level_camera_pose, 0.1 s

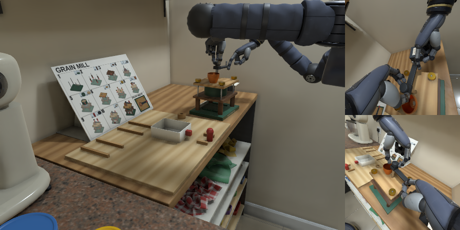R 330 214 1188, -6 94 -34, -99 0 16, 0, tips 32 78 95, 29 110 121, 5 40 64, -10 37 59, -22 37 54. L 202 169 1127, 0 100 0, 12 0 -99, 28, tips 15 -25 124, 23 -68 125, 6 -69 125, -10 -41 61, -22 -39 56. Camera 1308, 0 35 94, 100 1 0
R582553547494594466401500516000t500500500i500500500m500500500r500500500l500500500 L550542532500600500512500401028t500500500i500500500m500500500r500500500l500500500

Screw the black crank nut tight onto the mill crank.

Rt501500500 L551542532500600500552500414028t500501500i500501500m501500500r500501503l500500501
